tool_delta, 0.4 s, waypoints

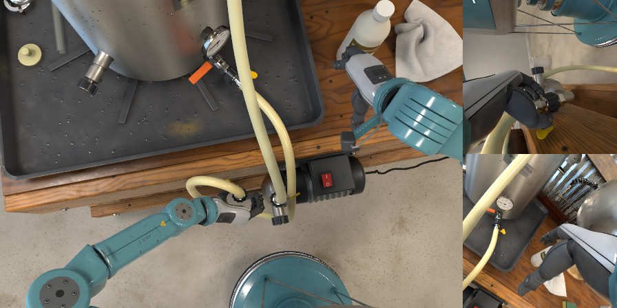R 204 668 228, 0 100 0, -18 0 98, 96, tips 15 -12 123, 21 106 124, 4 106 125. L 28 995 80, 30 72 63, -88 -5 48, 44, tips 16 -18 121, 24 -77 125, 7 -77 125. Camera 1783, 0 98 18, 100 0 0

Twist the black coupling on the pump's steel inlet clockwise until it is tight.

R499501501500500500500 L499504506500499501502t489502500i500499500m500500500
